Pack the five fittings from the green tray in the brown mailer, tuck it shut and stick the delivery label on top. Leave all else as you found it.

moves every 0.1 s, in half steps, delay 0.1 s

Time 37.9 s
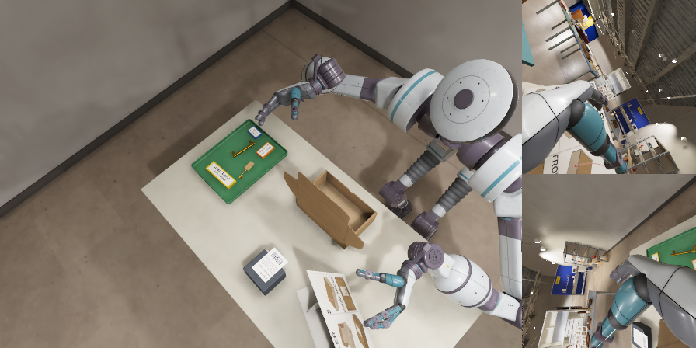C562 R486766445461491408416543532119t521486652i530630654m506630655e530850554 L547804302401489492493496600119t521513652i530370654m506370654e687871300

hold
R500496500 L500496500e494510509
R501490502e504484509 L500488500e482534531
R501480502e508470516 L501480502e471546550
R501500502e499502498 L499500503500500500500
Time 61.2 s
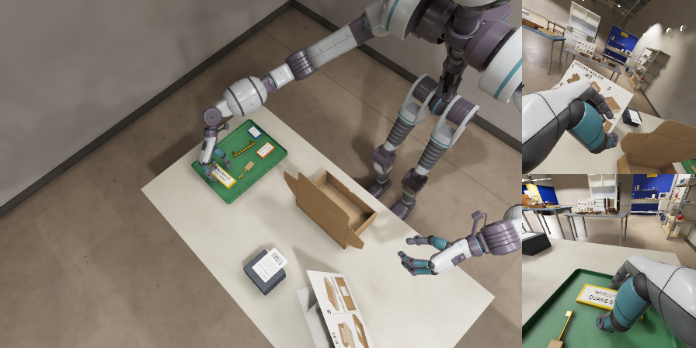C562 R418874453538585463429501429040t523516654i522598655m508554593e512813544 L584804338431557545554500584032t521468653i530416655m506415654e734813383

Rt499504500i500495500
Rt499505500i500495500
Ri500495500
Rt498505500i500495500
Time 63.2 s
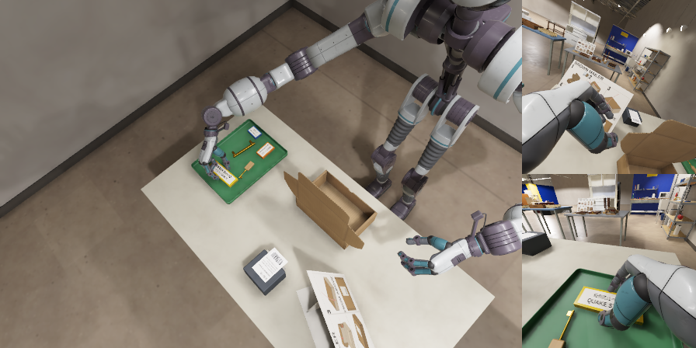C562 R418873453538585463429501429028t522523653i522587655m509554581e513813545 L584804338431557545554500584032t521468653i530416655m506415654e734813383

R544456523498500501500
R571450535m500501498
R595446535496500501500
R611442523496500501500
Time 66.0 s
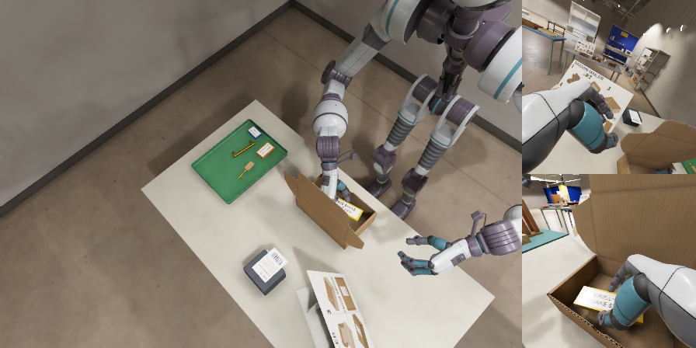C562 R544867402545585472444502417029t523523653i522587655m509556578e552842551 L584804338431557545554500584032t521468653i530416655m506415654e734813383

R497540502
R498524501
R500510500
hold
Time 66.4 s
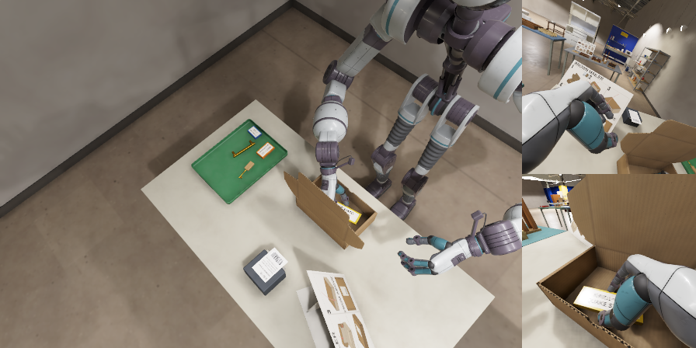C562 R543874402545585471444501417029t523523653i522587655m509556578e554843551 L584804338431557545554500584032t521468653i530416655m506415654e734813383

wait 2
Rt501507499i501494499
R498498501t499500500i500499500
R500496500t500499500i500501500
R500492500
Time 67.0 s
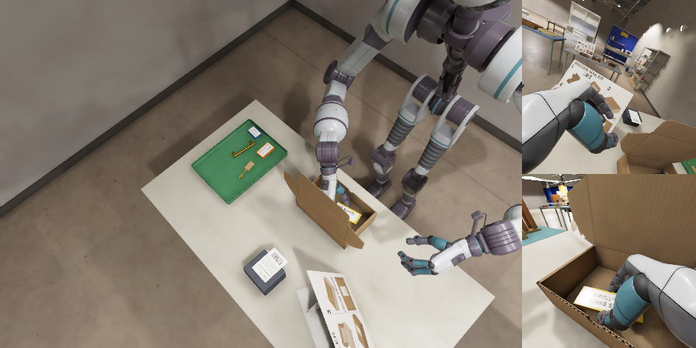C562 R543874402544585471444501417030t523522653i522588655m509556578e555843552 L584804338431557545554500584032t521468653i530416655m506415654e734813383

R497476499t500499500i500501500
R494456499500502500500i500501500
R492430498500504500500t500495500i499505500m500500501
R489410505500508500500t500499500i500503500m500499507
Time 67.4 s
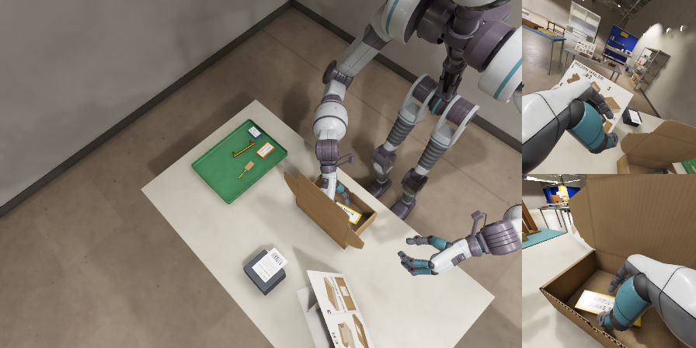C562 R543869402544585471443501418032t522520653i522590655m509556578e554843551 L584804338431557545554500584032t521468653i530416655m506415654e734813383

R480400528501522502500t499497500i499506500
R473404556501538502500t499496500i500507500m500500507
R459426583501550502500t499492500i500510500m500500507
R445450601501554502500t500490500i500510500m500500507
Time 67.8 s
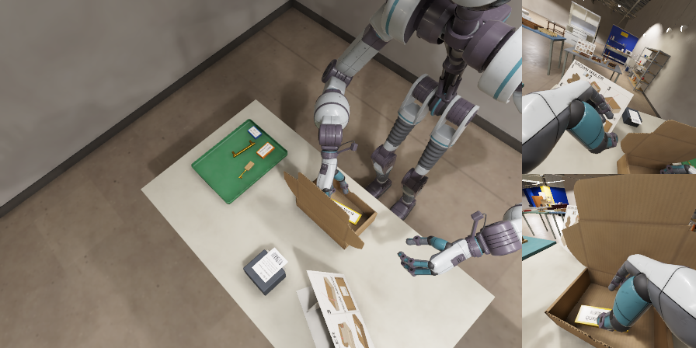C562 R538849407538585464430501428038t522517653i521596655m509555585e554843553 L584804338431557545554500584032t521468653i530416655m506415654e734813383

R431474610501554502500t500494500
R425490612501554502500t500498500m500500503
R423504611501554502500
R423512611502552503500e566500557
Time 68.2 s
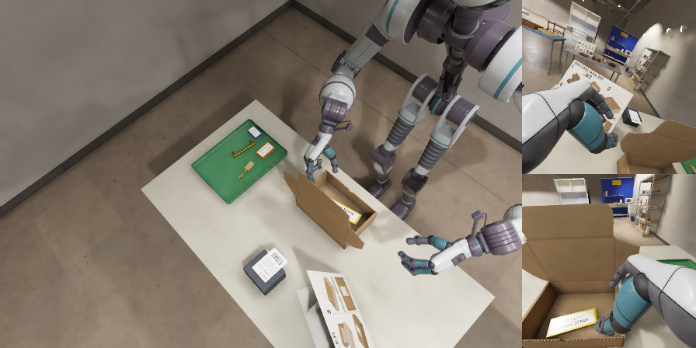C562 R524841429520585452408500461051t521508653i521606655m509555592e567844567 L584804338431557545554500584032t521468653i530416655m506415654e734813383

R421518610502552503500e564500546
R419522609501552502500e565502534
R419528609501552502500e566504521
R419532606501552502500e562506510
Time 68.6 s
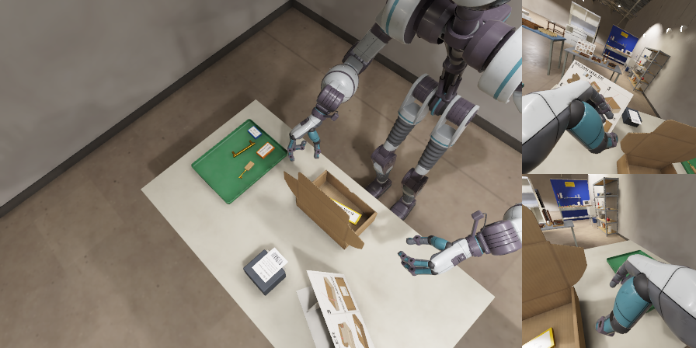C562 R506844453500585447400499498051t521509653i521606655m509555593e581844577 L584804338431557545554500584032t521468653i530416655m506415654e734813383

R420536603501552502500e555508497
R419538602501550502500e547510488
R416540601500550500500e536512478
R416544601500550500500e526514471
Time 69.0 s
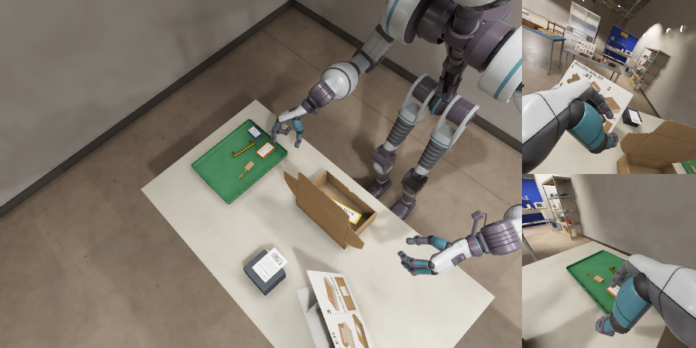C562 R489850475481585450406499534051t521509653i521606655m509555593e592845578 L584804338431557545554500584032t521468653i530416655m506415654e734813383

R416546598502550499500e516516463
R416550594502548499500e506516458
R419548585500544500500e495516456
R429548571502538499500e488514457
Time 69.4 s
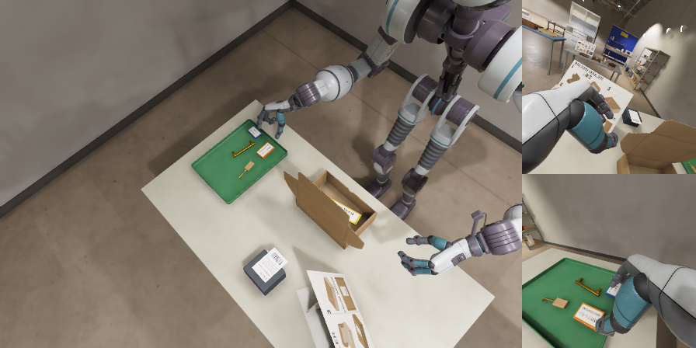C562 R470859497466584458423501564051t521509653i521606655m509555593e595848572 L584804338431557545554500584032t521468653i530416655m506415654e734813383

R448538549503528501500e487510466
R467524527503516501500
R486516512502508499500
hold
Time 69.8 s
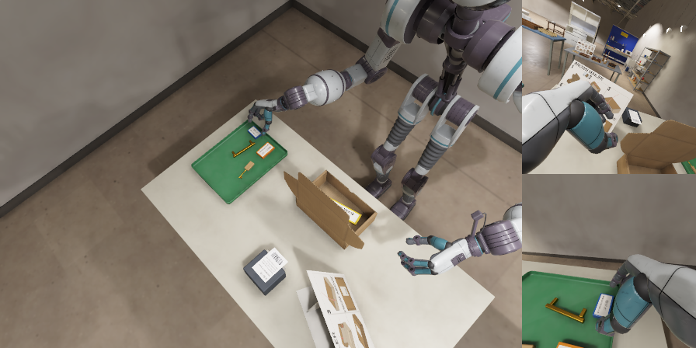C562 R459867508459585466438501578051t521509653i521606655m509555593e593850566 L584804338431557545554500584032t521468653i530416655m506415654e734813383

hold
hold
R499504498
R497508495501500502500
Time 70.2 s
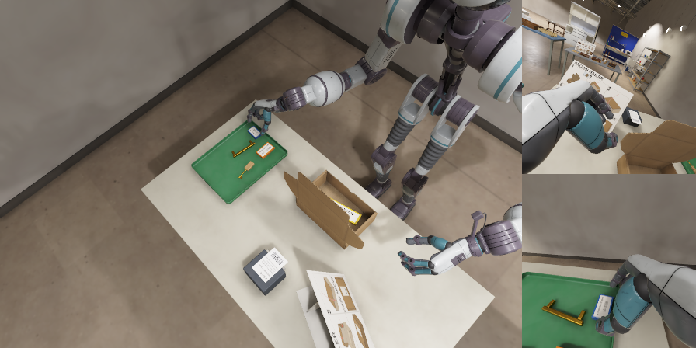C562 R458867509459585467439501579051t521509653i521606655m509555593e592850565 L584804338431557545554500584032t521468653i530416655m506415654e734813383

R493514490
R492518488
R492522491
R494524494
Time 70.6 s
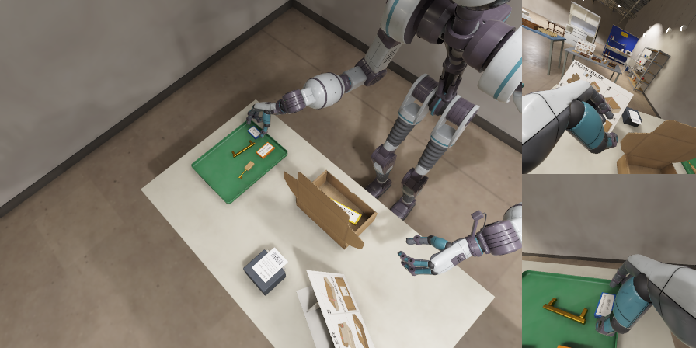C562 R457870507458585467439500579051t521509653i521606655m509555593e592851563 L584804338431557545554500584032t521468653i530416655m506415654e734813383

R498520497
R499514498
hold
R500504500i500501500
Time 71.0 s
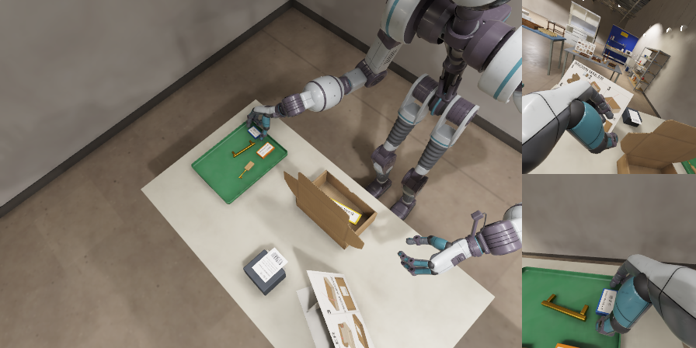C562 R456874506458585467439500579051t521509653i521606655m509555593e593851562 L584804338431557545554500584032t521468653i530416655m506415654e734813383

Rt500502500i500499500
Rt500505500i500496500
hold
hold
Rt499504500i499496500
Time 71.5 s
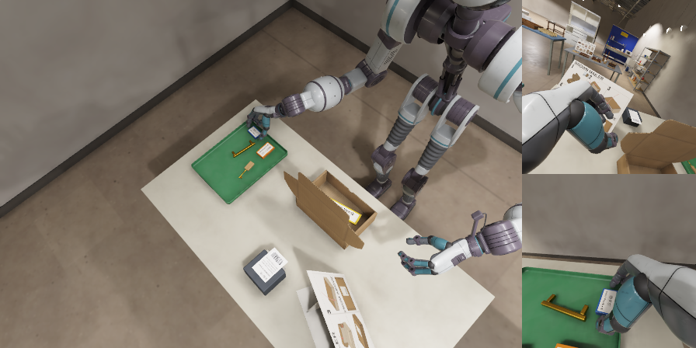C562 R456874506458585467439500579047t522512654i522605655m509555593e593851562 L584804338431557545554500584032t521468653i530416655m506415654e734813383

Rt499504500
Ri500496500
Rt499504500i500496500
Ri500496500
Rt499504500i500496500
Ri500496500
Rt499504500i500495500
hold
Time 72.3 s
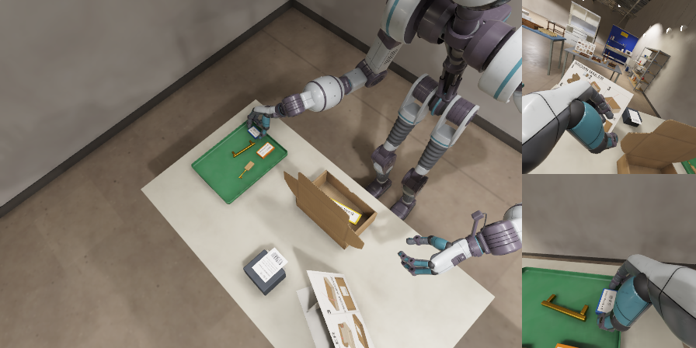C562 R456874506458585467439500579039t522518654i522599655m509555593e593851562 L584804338431557545554500584032t521468653i530416655m506415654e734813383

Rt499504500i499495500
Ri499495500
Rt499500500i499499500
Rt500504499i501495499m500500499
Rt500510499i501490499m500499496
Rt500513498i501487498
Rt500513498m500500496
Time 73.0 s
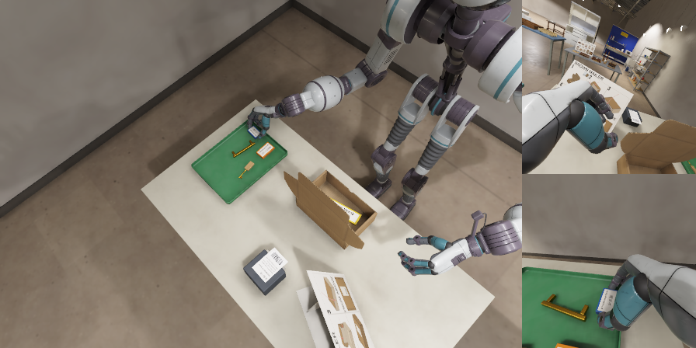C562 R456874506458585467439500579035t522520653i522596655m509554591e593851562 L584804338431557545554500584032t521468653i530416655m506415654e734813383

Rt500514498i501486498m500500496
Rm500500496
Rm500500496
hold
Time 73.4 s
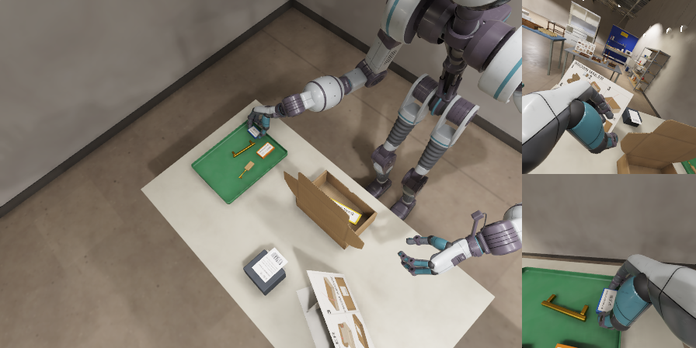C562 R456874506458585467439500579034t522521653i521596654m509554586e593851562 L584804338431557545554500584032t521468653i530416655m506415654e734813383

R500498500m500500496
R502490499
R502476496m500500496e492498506
R508464487500498500500
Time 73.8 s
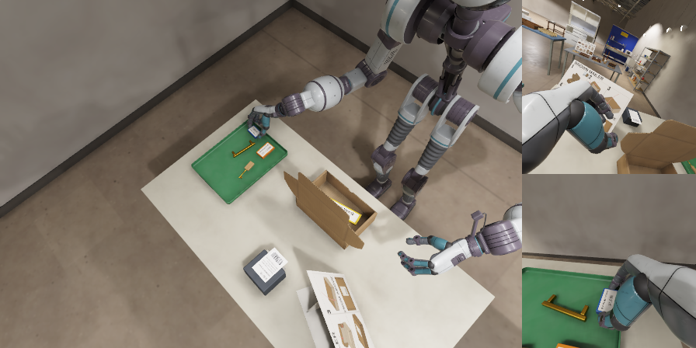C562 R456873506458585467439500579034t522521653i521596654m509554581e593851562 L584804338431557545554500584032t521468653i530416655m506415654e734813383

R529452464502494499500m500501498
R551446435500490500500e507506481
R568448414500488500500e509506477
R577456403501486497500e496500493
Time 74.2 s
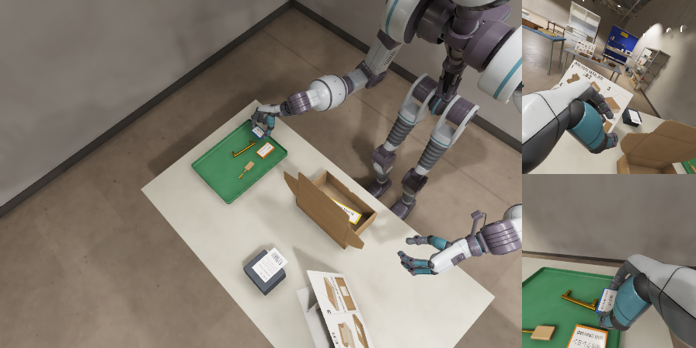C562 R464862496459585465435500576034t522521653i521596654m509555579e592852560 L584804338431557545554500584032t521468653i530416655m506415654e734813383

R580462399499486498500e486498497
R581470401499486498500e495504482
R582476400499486498500e498508472
R582472395499484498500e478502478
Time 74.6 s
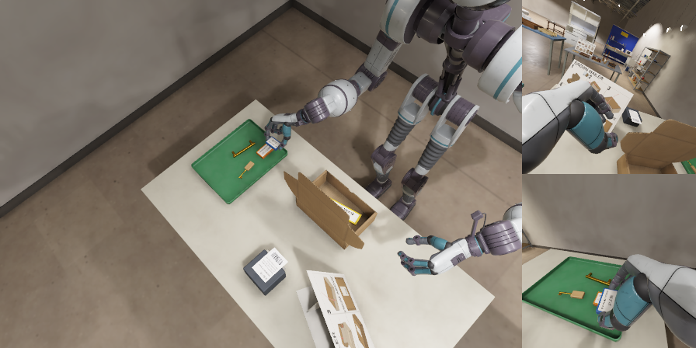C562 R481855475463585462428500570034t522521653i521596654m509555579e592852558 L584804338431557545554500584032t521468653i530416655m506415654e734813383

R582476395501484497500e478502471
R582480395501484497500e487506458
R581484394499484498500e470502462
R582488393499484498500e473504456
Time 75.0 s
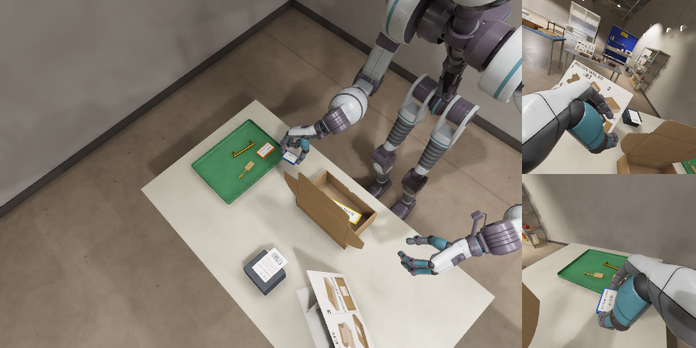C562 R499850452468585458421500561034t522521653i521596654m509555579e589853550 L584804338431557545554500584032t521468653i530416655m506415654e734813383

R579490395499484498500e494506440
R580492392499484498500e512508427
R579492390499484498500e514506423
R577498392499486498500e515502425
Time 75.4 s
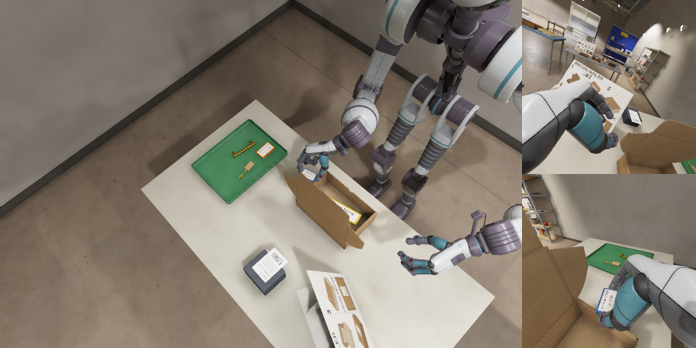C562 R516847429472585455415500552034t522521653i521596654m509555579e586854538 L584804338431557545554500584032t521468653i530416655m506415654e734813383

R574504391499484498500e516500427
R573508389499484498500e517498429
R569518390499484498500e518496433
R561526390497484499500e516494437
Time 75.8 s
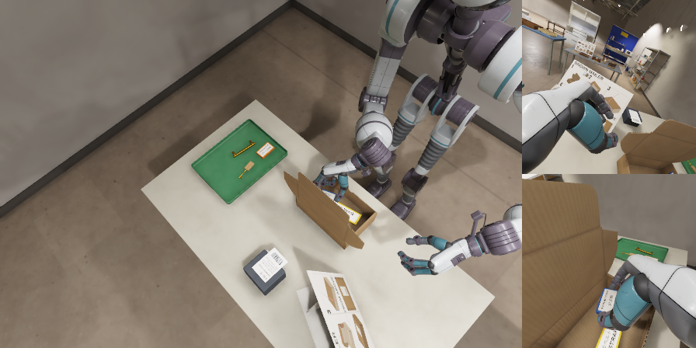C562 R532849405478585453410501543034t522521653i521596654m509555579e590854522 L584804338431557545554500584032t521468653i530416655m506415654e734813383

R547546401497486499500e513494451
R534562417499488498500e486494471
R519574449499492498500e463496498
R506580477e472500516
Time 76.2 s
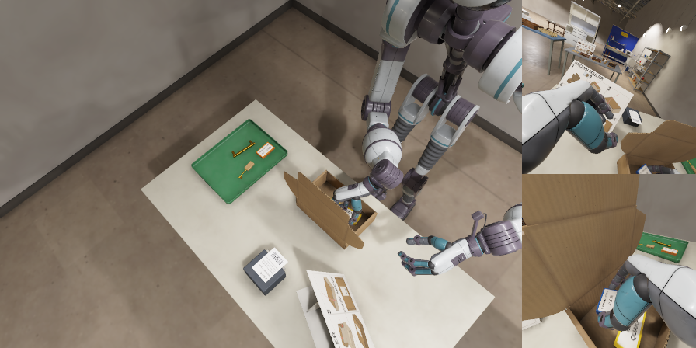C562 R542859385483585451406501535034t522521653i521596654m509555579e591853510 L584804338431557545554500584032t521468653i530416655m506415654e734813383

R502576496499498498500e489504524
R500558500e481502522
R499540503e472498519
R499524503e472496512
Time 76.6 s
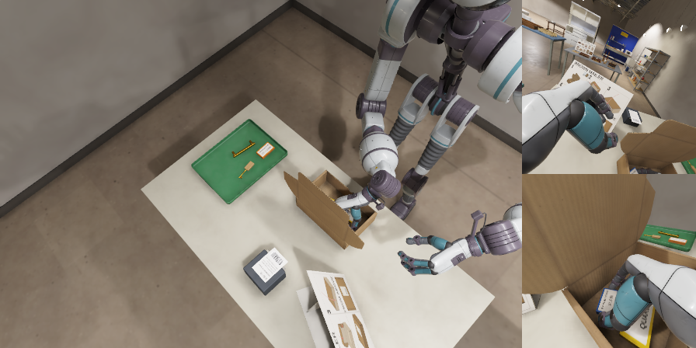C562 R542874384483585450406501534034t522521653i521596654m509555579e586853513 L584804338431557545554500584032t521468653i530416655m506415654e734813383

R498508501
hold
hold
hold
Rt500510499i501490499m500501500
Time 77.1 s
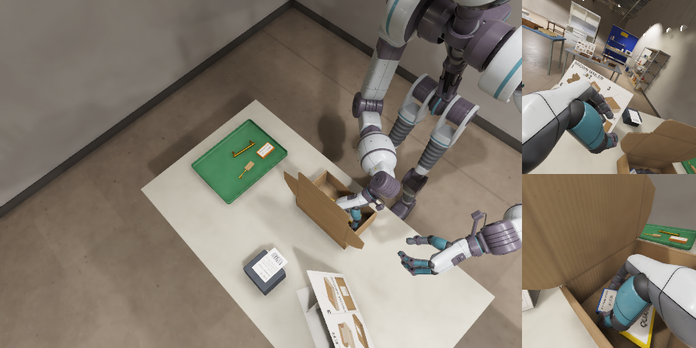C562 R542875384483585450406501534034t522521653i522595654m509555579e582852514 L584804338431557545554500584032t521468653i530416655m506415654e734813383

Rt500503500i500497500m500501500
R498504501t500499500i500501500m500499500
R497498499m500499500
R496480501i500502500
R494456502t500500499
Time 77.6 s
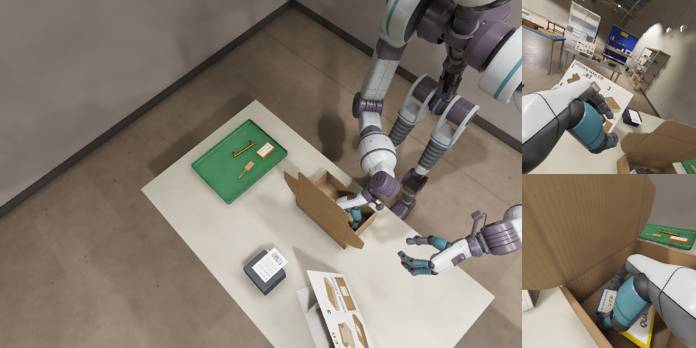C562 R542874384483585450406501534037t522518653i522597654m509555579e582852514 L584804338431557545554500584032t521468653i530416655m506415654e734813383

R491428504t500498500i500503500e486494486
R488412510i500502500m500500501e478494486
R481406537496504501500i500501500m500500503e483498507
R474416565491508501500m500500507e487504535
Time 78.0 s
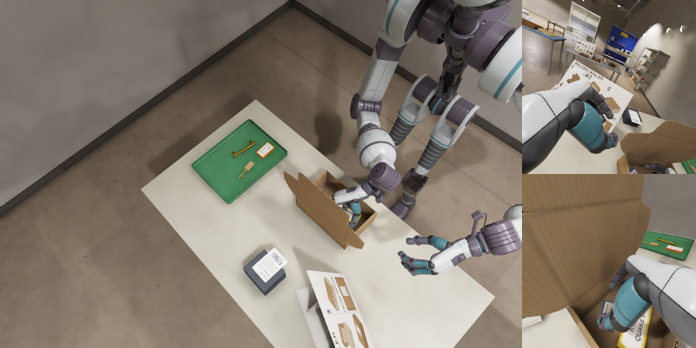C562 R540858385483585449406502534040t522516653i522599654m509555579e580852512 L584804338431557545554500584032t521468653i530416655m506415654e734813383

R459438594489512502500m500500507e488506568
R444458611488512503500m500500508e486506591
R432478619488514503500m500500507e487502607
R427494618489514502500e487498611
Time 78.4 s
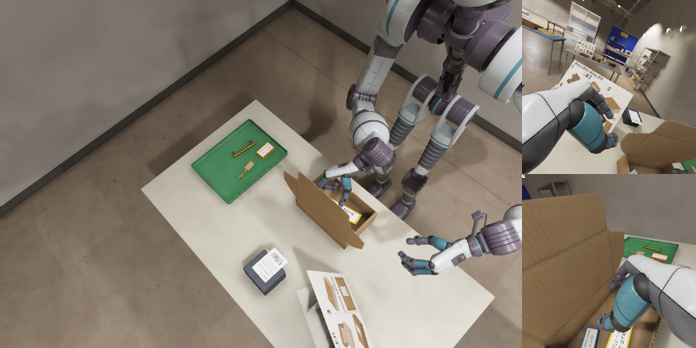C562 R530845406478580444409504541040t522516653i522599654m509554588e577852525 L584804338431557545554500584032t521468653i530416655m506415654e734813383

R423500616491516504500m500500503e489490613
R422510614491516504500e493486613
R421514612493516504500e494482610
R423520611493516504500e496478606
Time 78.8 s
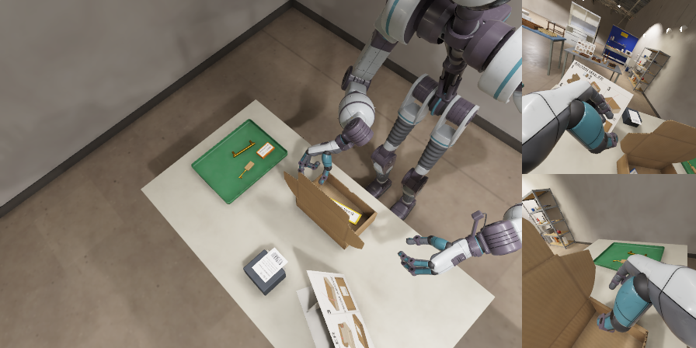C562 R513846430470575441414505550040t522516653i522599654m509554593e575851549 L584804338431557545554500584032t521468653i530416655m506415654e734813383

R420522608493516504500e500474601
R419526606495516503500e502470594
R418530605496516505500e503470584
R420536603497518507500e506470578
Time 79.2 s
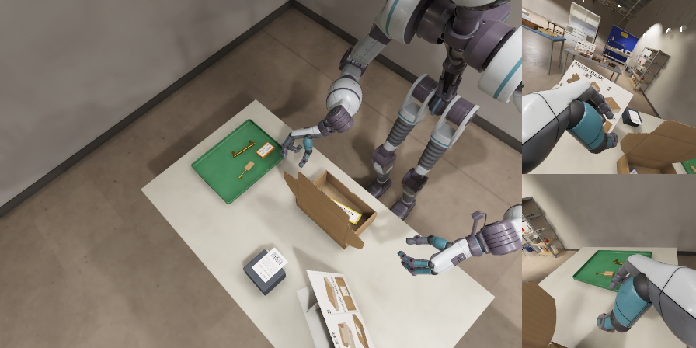C562 R495850454461571441420506559040t522516653i522599654m509554593e574845571 L584803338431557545554500584032t521468653i530416655m506415654e734813383

R419546599499518506500e507472565
R419548592499518506500e507476551
R428560579501516504500e509486532
R438562562501516504500e510496515
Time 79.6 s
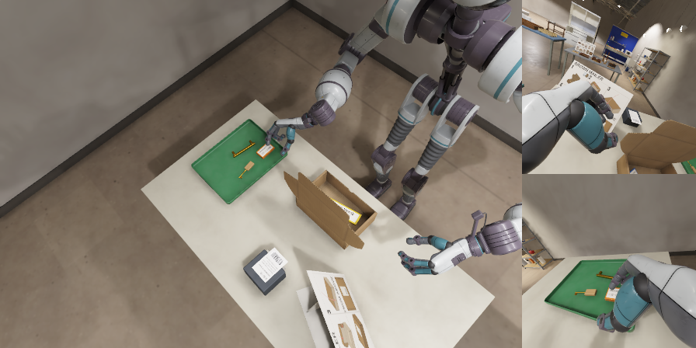C562 R478860475452568445427504569040t522516653i522599654m509554593e575839586 L584804338431557545554500584032t521468653i530416655m506415654e734813383

R457550536501512504500
R475534517502508503500
R490518507501504502500
hold
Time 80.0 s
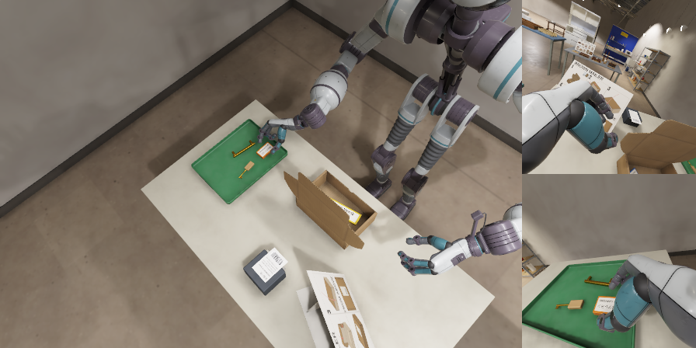C562 R469869482447567449432502573040t522516653i522599654m509554593e576838587 L584804338431557545554500584032t521468653i530416655m506415654e734813383

hold
hold
R499506498
R495512496501498502500
R493520497501496502500
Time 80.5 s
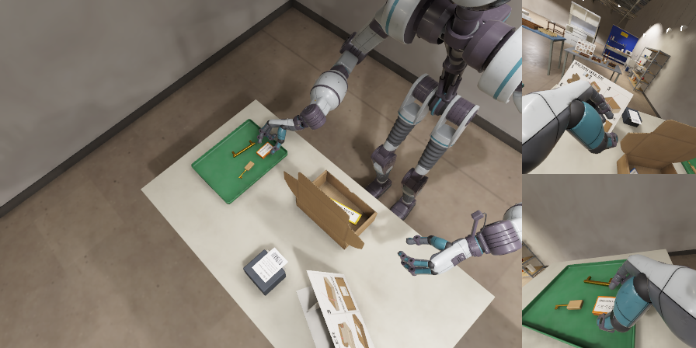C562 R469870482446567449432502574040t522516653i522599654m509554593e577839587 L584804338431557545554500584032t521468653i530416655m506415654e734813383

R492524498e495496503
R494524499
R499518498
R503512501
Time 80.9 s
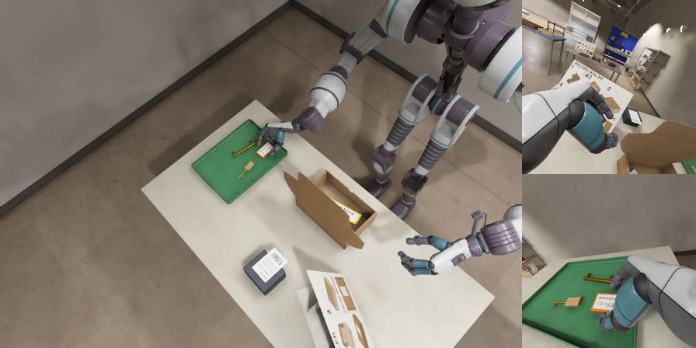C562 R467874482447567448431501572040t522516653i522599654m509554593e576838587 L584804338431557545554500584032t521468653i530416655m506415654e734813383

Ri499500500
Rt499503500i498497500
Rt499505500i498496500
hold
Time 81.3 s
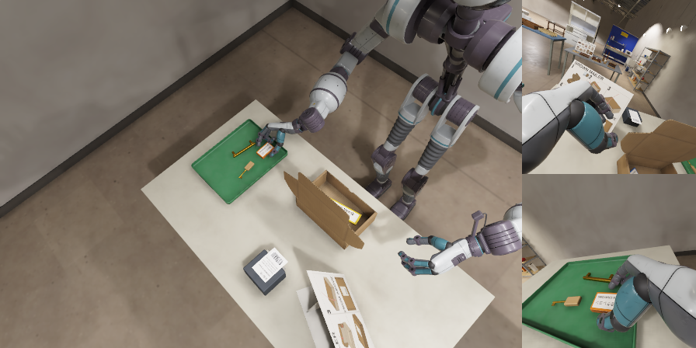C562 R468875482446567448431500572040t522517653i523599654m509554593e577839587 L584804338431557545554500584032t521468653i530416655m506415654e734813383

Rt499504500i499496500
Rt499504500i499496500
hold
Rt499504500i499496500
Rt499504500i499496500
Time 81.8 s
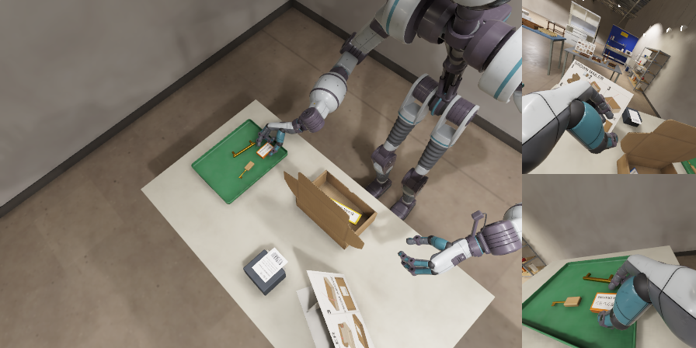C562 R468874482446567449431500572034t523522654i523598655m509554593e577839587 L584804338431557545554500584032t521468653i530416655m506415654e734813383

Rt499504500i499495500
Rt499505500
Rt499505499
Rt499505499i499495499
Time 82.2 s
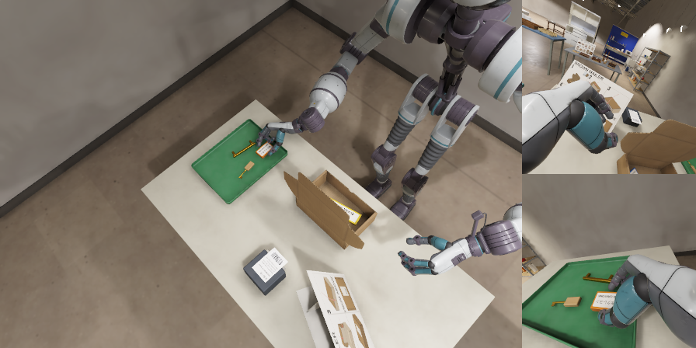C562 R468874482446567449431500572029t523526654i523596655m509554593e577839587 L584804338431557545554500584032t521468653i530416655m506415654e734813383

Rt499505500i499495500
Rt499503500
Rt499503500i499495500
Rt499504500i500493500
Rt499499499i499497499
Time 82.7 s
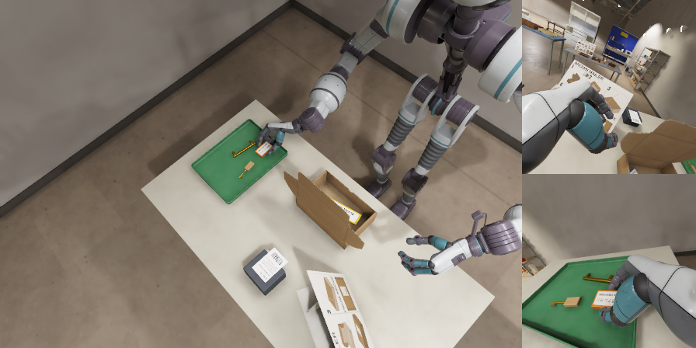C562 R468874482446567449431500573023t523531654i523594656m509554593e577839587 L584804338431557545554500584032t521468653i530416655m506415654e734813383

Rt499504499i499493499m500500499
Rt499509498i500488498m500500496
Rt500513497i501485497
Rm500500496
Rm500500496
Rm500500496
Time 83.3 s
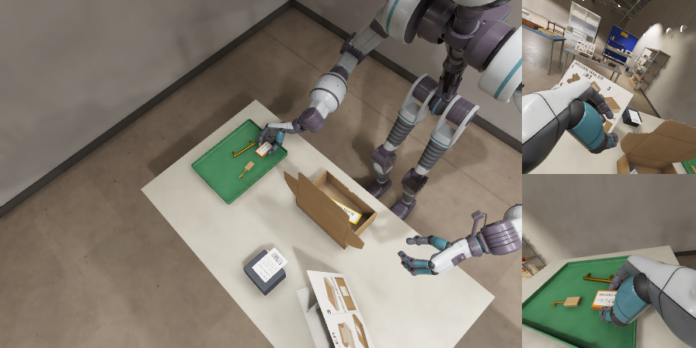C562 R468875482446567449431500572021t523532653i523592655m509554589e577839587 L584804338431557545554500584032t521468653i530416655m506415654e734813383

Rm500500496
hold
R501506497m500500496
R501500497
